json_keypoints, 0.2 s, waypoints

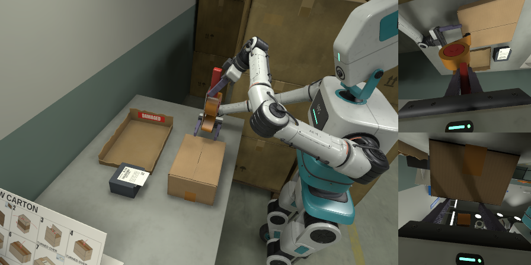R 553 -92 146, -1 100 8, -100 -1 0, 89. L 548 -66 406, 51 -14 -85, 8 99 -11, 22. Base. Camera 449 847 911, 11 -77 -62, -97 -22 10
{"right": {"points": [553.4, -211.8, 136.4, 607.1, -91.9, 145.8, 498.2, -92.5, 145.5]}, "left": {"points": [486.1, -48.9, 507.5, 549.3, -45.0, 403.4, 545.8, -86.4, 408.1]}, "base": [0.0, 0.0, 0.000]}

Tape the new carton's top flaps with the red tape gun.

{"right": {"points": [550.1, -209.6, 124.4, 603.5, -89.0, 128.4, 493.9, -90.4, 128.6]}, "left": {"points": [497.5, -83.6, 486.7, 557.6, -94.7, 382.9, 557.6, -114.4, 387.0]}, "base": [-0.1, 0.0, 0.000]}
